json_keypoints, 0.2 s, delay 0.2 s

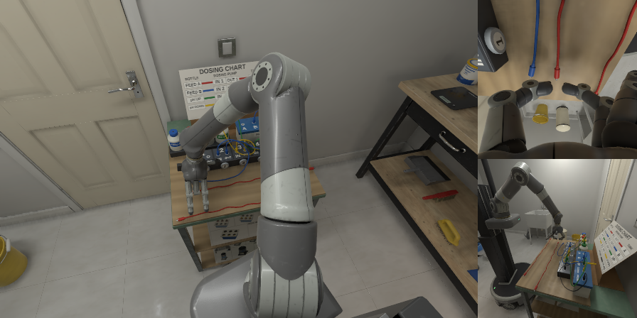R 581 38 824, 3 15 -99, -98 21 1, 15, tips 0 -20 158, 30 124 158, 0 18 160, -30 125 156. Base. Head -28 50. Camera 9 121 1665, 57 -30 -77, -46 -89 0
{"arm": {"points": [578.0, 19.2, 942.8, 598.5, 34.0, 824.1, 564.1, 41.5, 824.4], "thumb": [0.0, -20.4, 158.0], "index": [30.3, 123.5, 158.1], "middle": [0.0, 18.2, 159.8], "ring": [-30.3, 125.3, 156.4]}, "base": [0.0, 0.0, 0.000], "head": [-0.480, 0.878]}

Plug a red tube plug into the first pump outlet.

{"arm": {"points": [576.9, 19.7, 938.8, 597.4, 34.4, 820.2, 563.2, 41.9, 820.4], "thumb": [0.0, -20.8, 157.7], "index": [30.3, 125.5, 155.9], "middle": [0.0, 18.5, 159.9], "ring": [-30.3, 125.7, 156.1]}}
